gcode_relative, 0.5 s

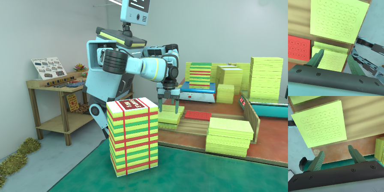R 435 -297 117, 0 -3 -100, 100 -3 0, 76. L 386 -126 113, 0 3 -100, -100 3 0, 75. Base. Camera 601 -1220 464, -30 91 -27, 95 31 -2

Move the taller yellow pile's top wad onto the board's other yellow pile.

M100 (base) -5.1 -3.4 -0.9
